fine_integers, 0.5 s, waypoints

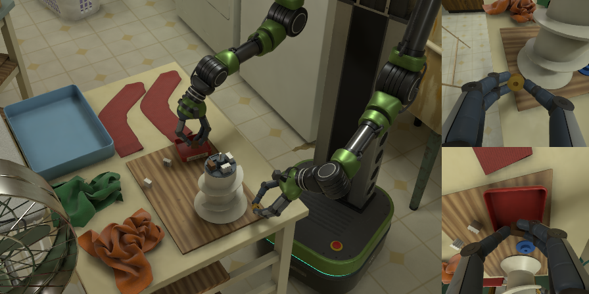R 511 -263 64, 15 14 -98, -87 49 -6, 14, tips 0 -16 145, 12 11 145, -12 18 147. L 607 56 65, 59 -48 -64, -63 -77 0, 18, tips 0 20 145, 12 -16 147, -12 -13 146. Base. Camera 1493 620 1309, -56 -44 -70, -62 79 0
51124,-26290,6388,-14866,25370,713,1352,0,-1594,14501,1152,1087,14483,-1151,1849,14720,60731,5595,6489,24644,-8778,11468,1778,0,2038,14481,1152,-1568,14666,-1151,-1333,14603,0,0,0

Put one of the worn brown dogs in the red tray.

51341,-26266,6476,-14958,25269,796,127,0,-1191,14380,1152,1084,14542,-1151,943,14442,60694,5637,6496,24664,-8779,11453,245,0,1378,14310,1152,-833,14381,-1152,-850,14484,-5,-8,6
